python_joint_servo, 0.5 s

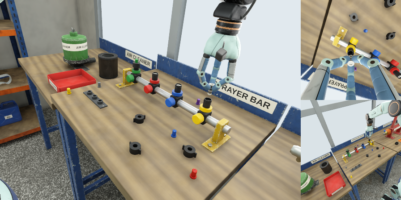R joints 12 36 69 2 68 -99, 579 -126 170, 0 1 -100, 7 100 1, 7, tips 0 -11 145, 10 5 145, -11 6 145. Torso joints 274. Base. Camera 94 -353 395, 62 60 -50, 73 -68 8
arm.servo_j([0.216, 0.620, 1.199, 0.038, 1.193, -1.727])
arm.gripper.move(0.007)
arm.move_thumb(0.000, -0.011, 0.145)
arm.move_index(0.010, 0.005, 0.145)
arm.move_middle(-0.011, 0.006, 0.145)
torso.move(0.274)
base.move(0.000, 0.000, 0.000)

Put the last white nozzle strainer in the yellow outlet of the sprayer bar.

arm.servo_j([0.218, 0.626, 1.203, 0.035, 1.179, -1.728])
arm.gripper.move(0.000)
arm.move_thumb(0.000, -0.003, 0.141)
arm.move_index(-0.001, 0.000, 0.140)
arm.move_middle(-0.002, 0.001, 0.140)
